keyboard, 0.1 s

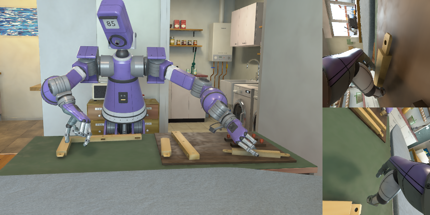R -312 317 1083, -15 96 -25, 97 10 -23, 38, tips 15 10 124, 15 83 125, 6 43 74, -10 40 66. L 363 356 1112, 76 63 -15, 19 0 98, 34, tips 15 -12 124, 15 -79 125, 7 -43 74, -10 -40 66. Base. Camera 1243, 0 17 99, 100 -1 0

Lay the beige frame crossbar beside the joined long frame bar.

L> x6 thumb 0 -1 0 index 0 1 0
